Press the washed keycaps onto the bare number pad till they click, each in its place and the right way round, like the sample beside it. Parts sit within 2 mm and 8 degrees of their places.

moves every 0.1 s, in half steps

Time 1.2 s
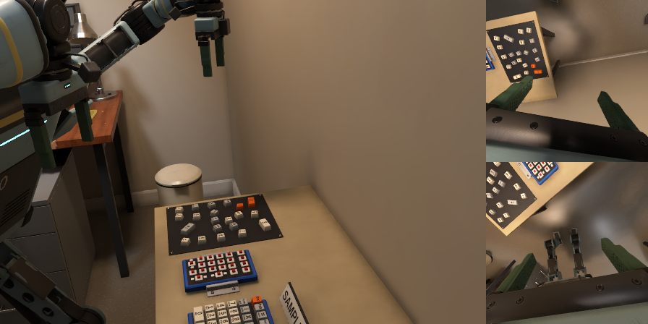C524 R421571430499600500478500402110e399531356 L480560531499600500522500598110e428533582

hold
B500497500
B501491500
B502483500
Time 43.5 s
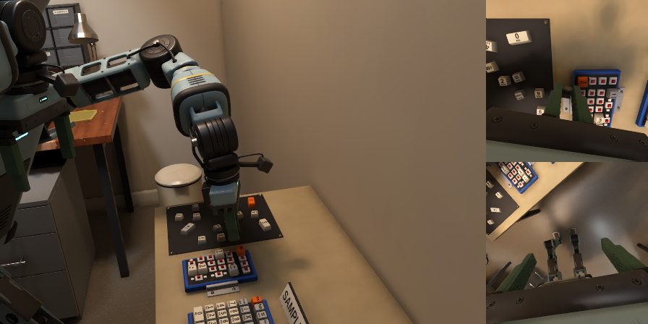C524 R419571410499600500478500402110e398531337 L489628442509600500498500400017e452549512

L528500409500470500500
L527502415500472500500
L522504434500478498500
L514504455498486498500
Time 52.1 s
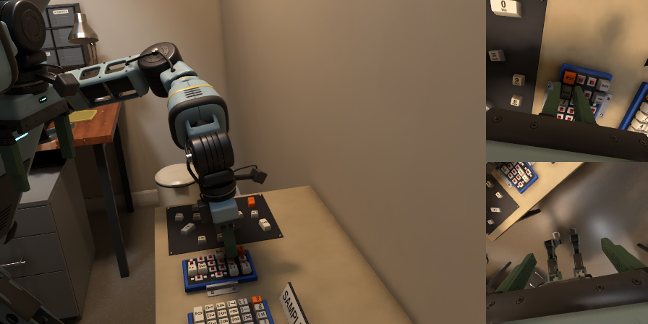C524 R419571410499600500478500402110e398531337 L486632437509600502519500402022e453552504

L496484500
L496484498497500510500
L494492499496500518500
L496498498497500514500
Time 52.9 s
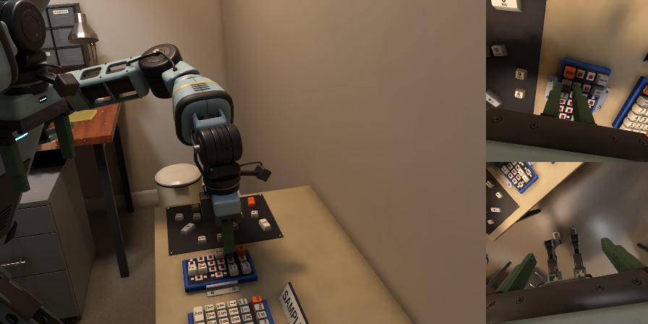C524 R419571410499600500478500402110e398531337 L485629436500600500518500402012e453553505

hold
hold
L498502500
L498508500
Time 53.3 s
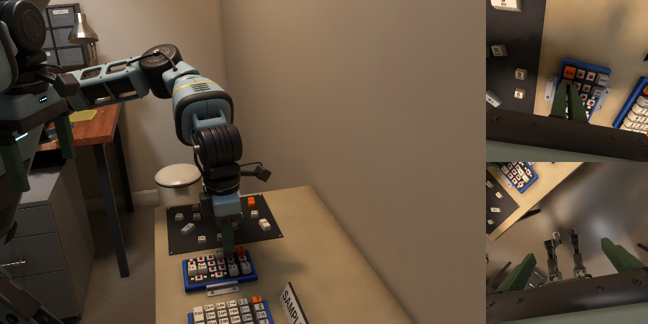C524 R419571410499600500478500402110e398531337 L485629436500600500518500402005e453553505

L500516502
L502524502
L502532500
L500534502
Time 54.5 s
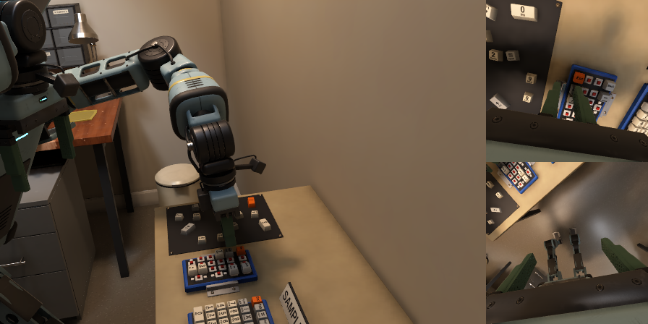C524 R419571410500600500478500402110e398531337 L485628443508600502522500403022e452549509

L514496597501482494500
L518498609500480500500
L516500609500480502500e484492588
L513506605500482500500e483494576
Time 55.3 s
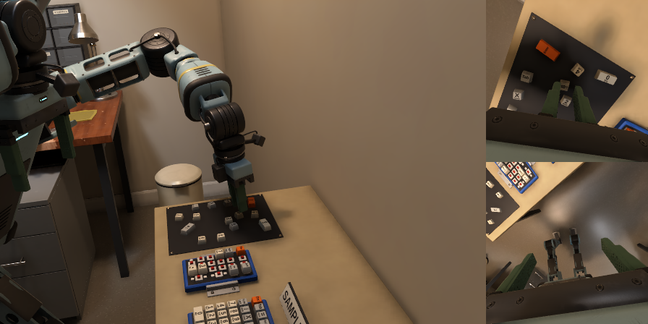C524 R419571410499600500478500402110e398531337 L491631480509600504544500410022e447548539

L501504508
hold
hold
L500518500
L502534500
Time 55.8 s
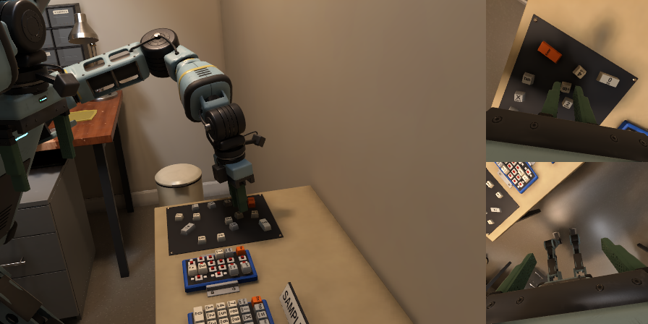C524 R419571410499600500478500402110e398531337 L491633481508600504544500410022e447549539

L500530500
L500512500500500498492
hold
hold
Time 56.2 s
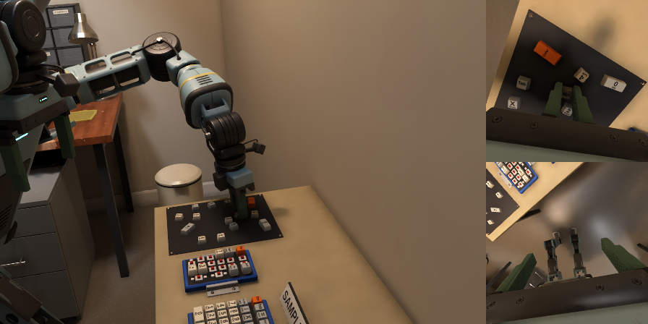C524 R419571410499600500478500402110e398531337 L491637481509599505544500410017e448551539

hold
L500498500
L500484500500500500497
L500468496500502500497
L499466486500514500500
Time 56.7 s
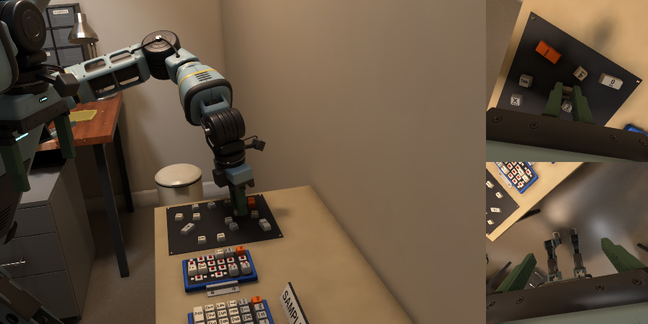C524 R419571410499600500478500402110e398531337 L491634481509599504544500410017e447549539

L496474472500528500500
L490480453500548500500e506492477
L486484437500566500500e509492467
L486488429500572500500e511500465
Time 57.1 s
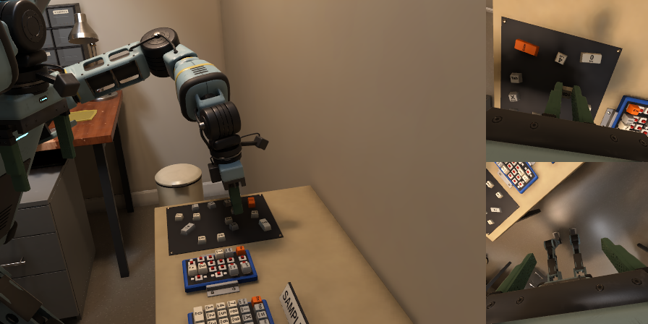C524 R419571410499600500478500402110e398531337 L489629472510600501512500401017e448547535

L488494429500572500500e513506461
L488498431500572500500e512508459
L488500431500574500500e512510457
L486500431500574500500
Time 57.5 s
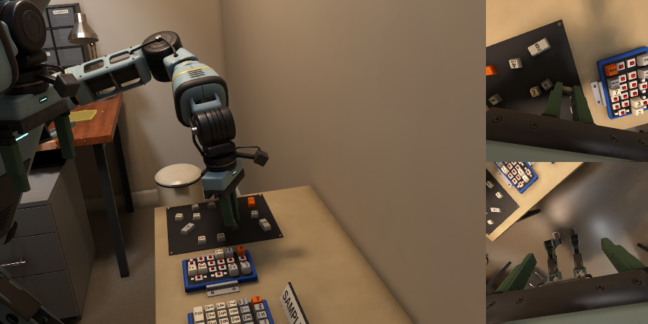C524 R419571410499600500478500402110e398531337 L486628456509600496458500409017e451549526

L486500429500574500500
L486500431500572498500
L486500431498572498500
L488502433498570500500
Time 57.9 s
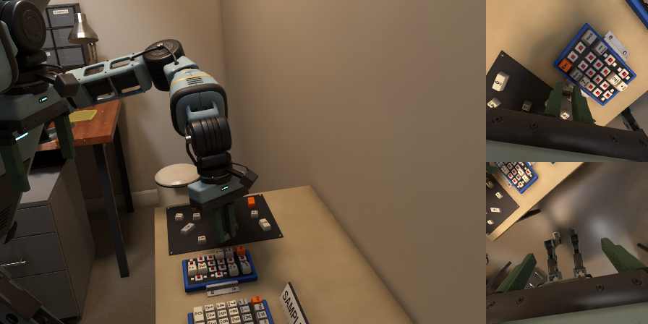C524 R419571410499600500478500402110e398531337 L483628441506600492417500444017e453553516

L489504439500564500500
L492504453500550500500
L495500466500536498500
L497500484500518498500
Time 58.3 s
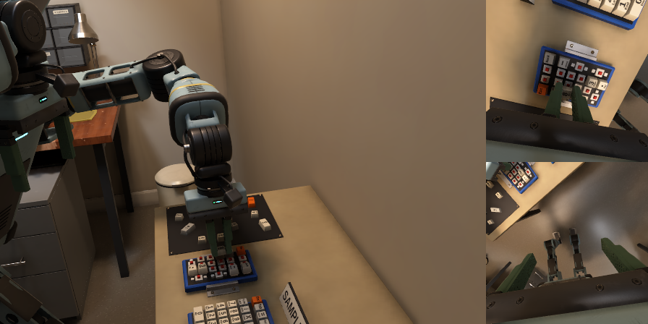C524 R419571410499600500478500402110e398531337 L481629430502600491402500479017e454556507

hold
L500500500
hold
L500502500
L500512500
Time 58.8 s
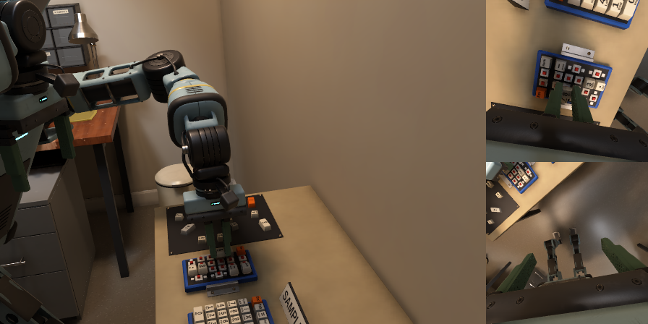C524 R419571410499600500478500402110e398531337 L481629430502600490402500481017e454556507

L500522500500502500500
L502520500
L502510500500500500505
hold
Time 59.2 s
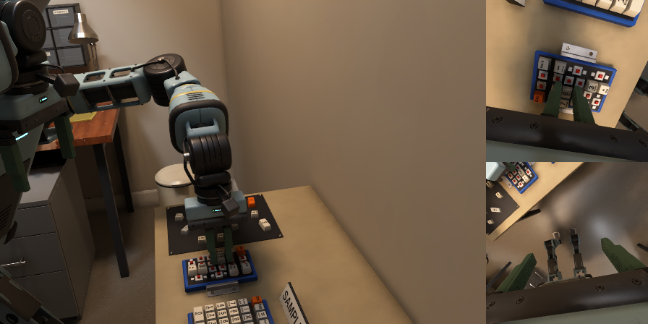C524 R419571410499600500478500402110e398531337 L481632430502600490402500482022e454559506

L500500500
hold
L500498500
L498490502e498486502
L498484504502500502500
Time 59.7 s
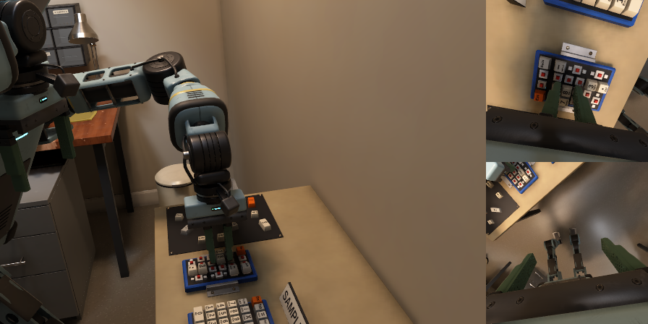C524 R419571410499600500478500402110e398531337 L481631430502600491402500482022e454557506

L499486506510500503500
L499492506518500502500
L498496504514500503500
hold
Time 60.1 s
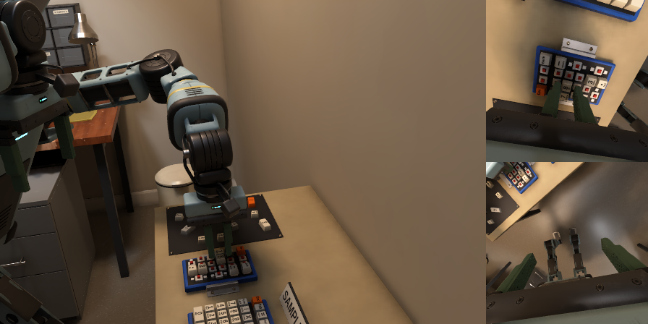C524 R419571410499600500478500402110e398531337 L481629431500600500402500482022e453556502

hold
L500502502500500500486
hold
L500500500
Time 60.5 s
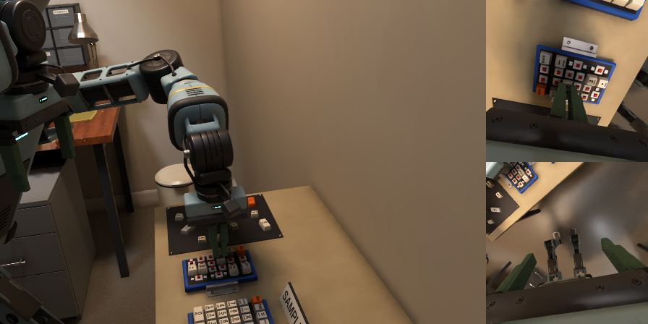C524 R419571410499600500478500402110e398531337 L481629431500600500402500482006e453556502

hold
L500500500
L500508500
L500518500
L500526500
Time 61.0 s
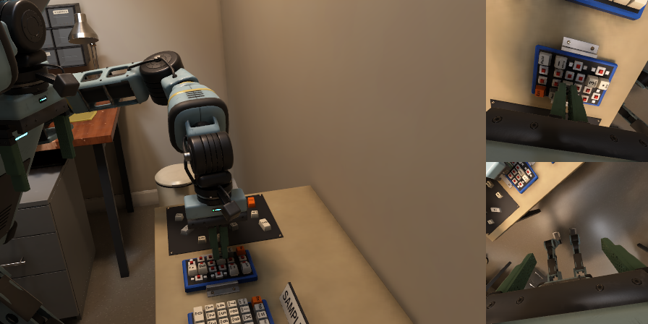C524 R419571410500600500478500402110e398531337 L481631431500600500402500482006e453556502

L500530500
L500532500
hold
hold
L500510500
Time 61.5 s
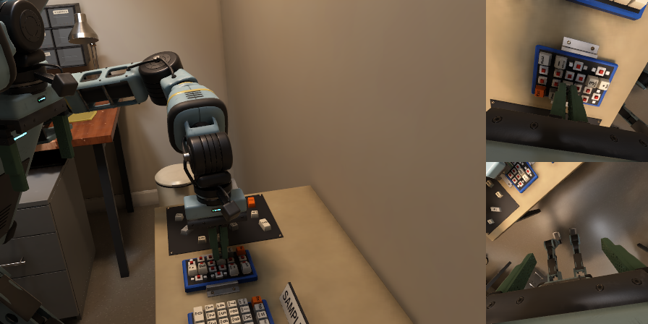C524 R418571410500600500478500402110e398531337 L481631431500600500402500482006e453557502

L500490502498500500516
L502484518490498499500
L502484542482496496500
L500490570486496497500
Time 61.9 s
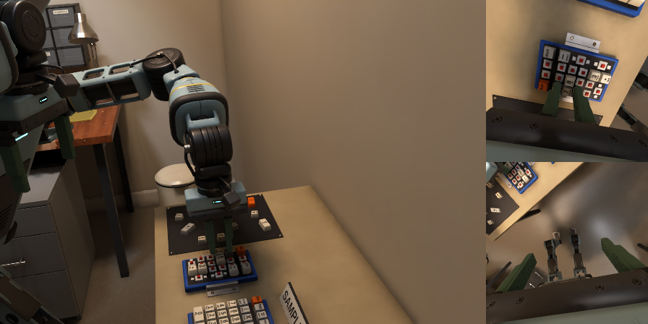C524 R419571410499600500478500402110e398531336 L481629435501600493402500480022e454555510

L502494592494494499500e490484595
L505498600498492500500
L503498602500492500500
L503500602500492500500
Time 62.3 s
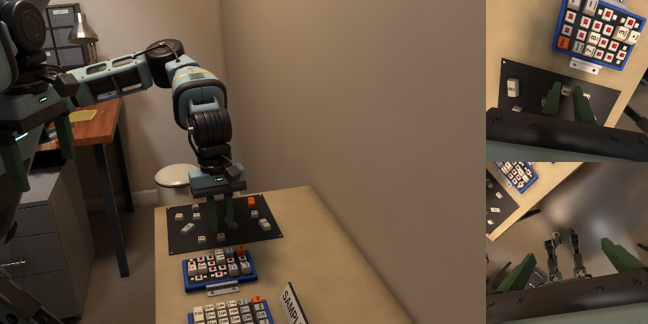C524 R419571410499600500478500402110e398531336 L482628456503599490403500475022e451553531

L503500604500492500500
L503502604502492502500
L503502600502492502500e464502575
L505508598500492500500e462500570
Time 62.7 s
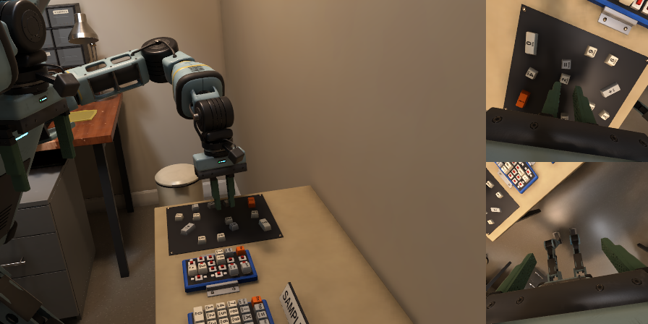C524 R419571410499600500478500402110e398531336 L483628479503600491405500469022e443554550

L504514590500494500500
L502518572500496500500
L502518548500496500500
L502512524
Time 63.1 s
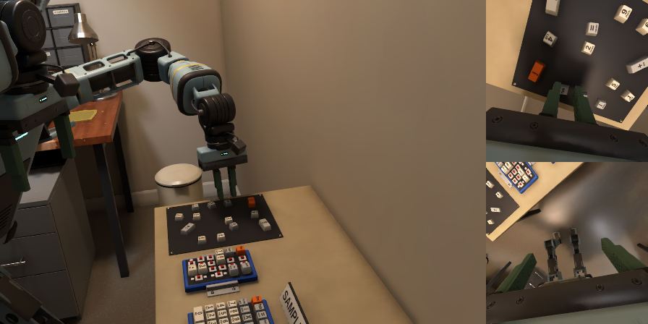C524 R419571410499600500478500402110e398531337 L483631494504599490406500466022e437556561

hold
hold
hold
L500520500
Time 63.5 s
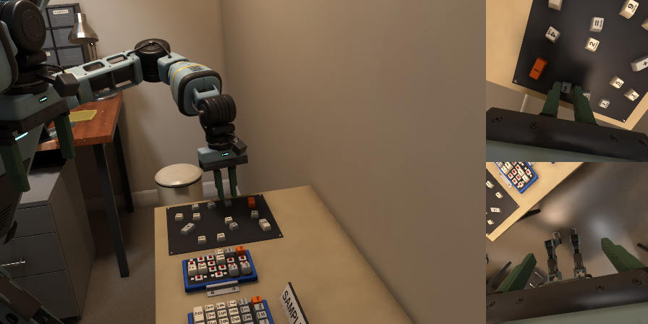C524 R419571410499600500478500402110e398531337 L483632495504599490406500466022e437557561

L498536500
L498530500
L500510498
hold
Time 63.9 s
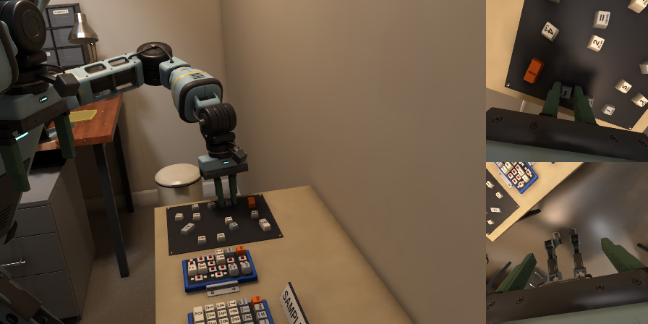C524 R419571410499600500478500402110e398531337 L483637495504599491406500466022e437559560

hold
L500500500500500500493
hold
hold
L500500500500500500496
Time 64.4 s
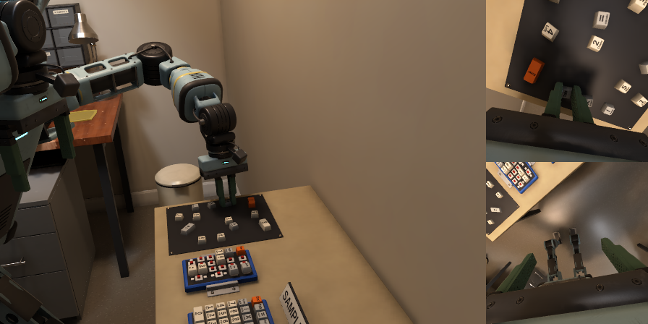C524 R419571410499600500478500402110e398531337 L483637495504599491406500466017e437559560

L500498500
L500484500
L502470498
L502466482500502500500
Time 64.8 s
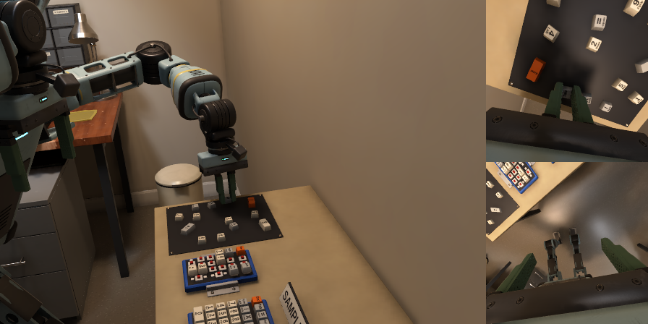C524 R419571410499600500478500402110e398531337 L483634495504599490406500466017e437558561

L505472459502504500500
L510480431502506500500e535482443
L514484408500506500500e542482426
L515488398500508500500
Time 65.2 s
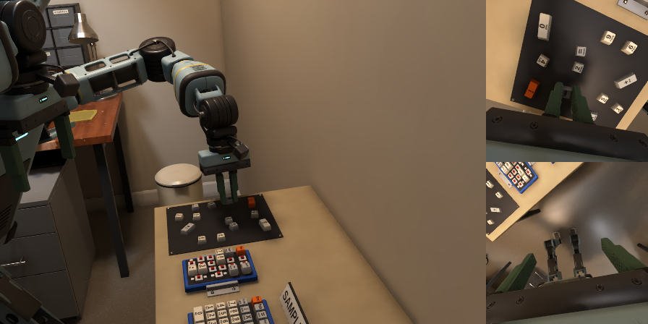C524 R419571410499600500478500402110e398531337 L485629481503600491405500469017e443554550

L513492398500508500500
L513498398500508500500
L515500398498508500500
L515502398498508500500
